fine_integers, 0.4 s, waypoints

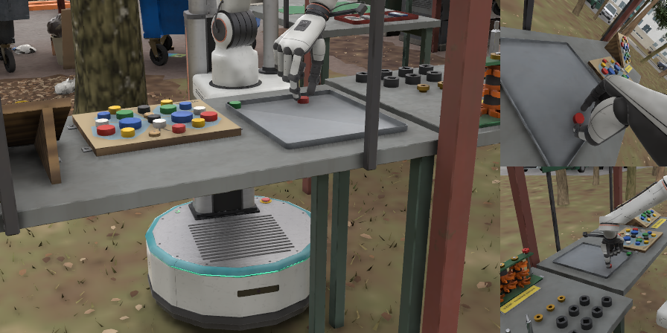R 521 72 36, 0 0 -100, 54 -84 0, 21, tips 21 37 176, 22 96 178, 9 62 105, -14 57 94, -30 55 84. Camera 2175 -516 483, -90 24 -35, 26 97 -1
52053,7195,3607,-30134,-8840,-39,2082,2090,3697,17614,2192,9647,17818,874,6171,10491,-1414,5673,9359,-2998,5541,8434

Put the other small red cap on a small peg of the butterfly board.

52038,7166,2727,-30130,-8842,-57,1113,2095,4417,17696,2135,8828,17834,874,6220,10497,-1422,5662,9351,-2957,5541,8438
